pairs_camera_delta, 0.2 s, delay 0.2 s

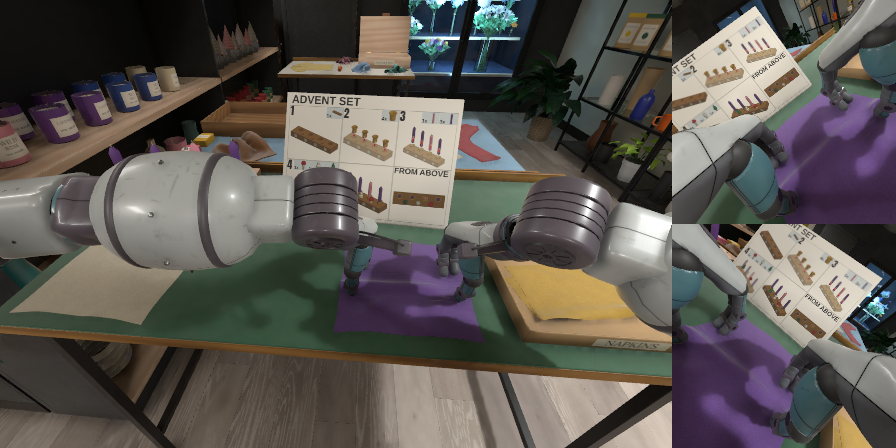R 226 107 566, 0 80 60, -8 -60 80, 42, tips 21 27 153, 30 88 154, 6 91 154. L 40 97 578, 0 80 60, -28 58 -77, 48, tips 21 -24 153, 30 -93 154, 6 -92 155. Base. Head 4 37. Camera 446, 0 -80 -60

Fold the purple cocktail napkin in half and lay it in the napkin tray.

R: position x=+0 y=+0 z=+2 rotation rx=+0.2 ry=+0.0 rz=+0.0 grip=+3 thumb thumb_x=+0 thumb_y=-2 thumb_z=+1 index index_x=+0 index_y=+2 index_z=+1 middle middle_x=+0 middle_y=+0 middle_z=+1 | L: position x=+0 y=+2 z=+2 rotation rx=-0.4 ry=+0.0 rz=+0.0 grip=-20 thumb thumb_x=+1 thumb_y=-15 thumb_z=-3 index index_x=+0 index_y=+9 index_z=-1 middle middle_x=+0 middle_y=+6 middle_z=-1 | base forward=+0 left=+0 turn_left=+0.0 | head pan=+0.1 tilt=+0.0
